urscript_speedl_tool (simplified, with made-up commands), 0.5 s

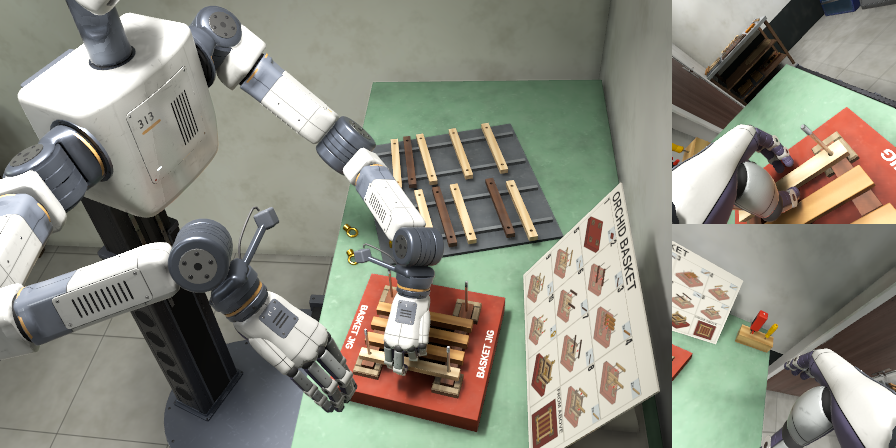R -132 770 511, 0 100 0, 87 0 -50, 96, tips 15 -12 123, 21 106 124, 4 106 125, -13 107 122, -28 104 102. L -14 1106 750, 2 100 -1, 33 1 94, 25, tips 15 -26 124, 24 -66 125, 6 -66 125, -10 -43 56, -22 -41 51. Base. Camera 1198, -9 70 71, 99 12 0

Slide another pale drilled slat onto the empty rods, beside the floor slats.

right: speedl(in_tool([0.000, 0.000, 0.000, 0.00, 0.00, 0.00]), a=5)
right: rq_move(0)
right: set_thumb([0.000, 0.000, 0.000])
right: set_index([0.000, 0.000, 0.000])
right: set_middle([0.000, 0.000, 0.000])
right: set_ring([0.000, 0.000, 0.000])
right: set_little([0.000, 0.000, 0.000])
left: speedl(in_tool([0.025, 0.161, -0.147, 0.01, 0.02, 0.42]), a=5)
left: rq_move(185)
left: set_thumb([0.001, -0.001, 0.000])
left: set_index([0.000, -0.002, 0.000])
left: set_middle([0.000, -0.002, 0.000])
left: set_ring([0.000, 0.004, 0.014])
left: set_little([0.000, 0.004, 0.014])
set_base([0.000, 0.000, 0.000])
